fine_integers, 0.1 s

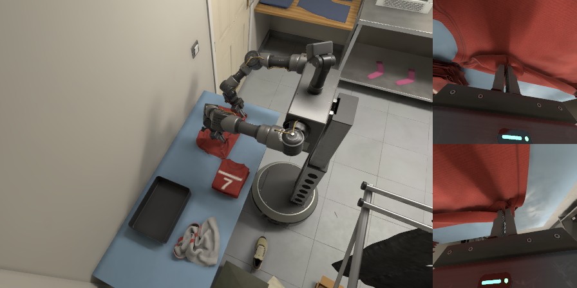R 452 -146 37, -49 0 -87, -1 -100 0, 4. L 500 108 47, -42 0 -91, 1 -100 0, 6. Base. Camera 64 959 1573, 26 -45 -85, -91 -41 -6
45221,-14617,3695,-30340,71,8004,415,50043,10810,4722,30658,131,-6783,569,0,0,0

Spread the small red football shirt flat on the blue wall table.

45353,-14688,3350,-30198,90,8676,619,50385,10795,3884,30544,137,-7356,716,1,0,0
